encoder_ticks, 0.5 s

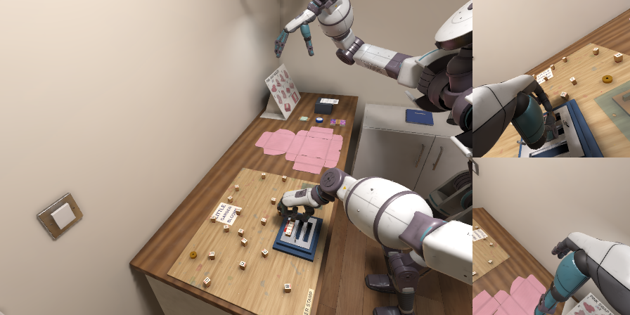R joints 115 60 -47 115 -101 107 -134, 620 -311 1375, 0 0 -100, 100 0 0, 119, tips 21 -14 152, 30 130 154, 6 130 155. L joints 111 70 -108 130 35 -53 72, 610 245 916, 7 -3 -100, -98 16 -7, 4, tips 24 -40 134, 27 -73 136, 9 -56 79. Torso joints 473. Base. Camera 642 915 1644, 19 -81 -56, -98 -18 -8
3356,2735,1515,3353,896,3262,525,119,21,-14,152,30,130,154,6,130,155,3305,2846,815,3528,2446,1439,2865,4,24,-40,134,27,-73,136,9,-56,79,473,0,0,2048

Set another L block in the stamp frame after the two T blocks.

3356,2735,1515,3353,896,3261,525,119,21,-14,152,30,130,154,6,130,155,3345,2823,788,3507,2533,1423,2826,0,24,-48,130,28,-66,133,9,-56,79,473,0,0,2048
